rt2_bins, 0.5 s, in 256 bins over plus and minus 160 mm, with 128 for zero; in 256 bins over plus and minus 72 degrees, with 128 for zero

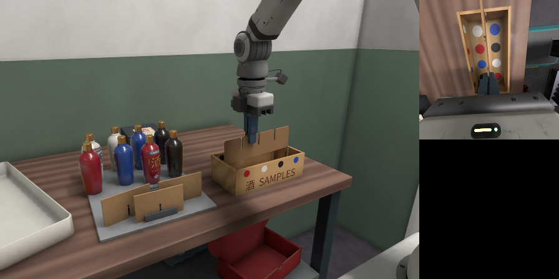R 549 -31 118, 1 -3 -100, -100 -1 -1, 2. Base. Camera -11 407 363, 82 -46 -33, -49 -87 0

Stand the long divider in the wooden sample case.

0 128 126 102 131 128 128 255 128 128 128
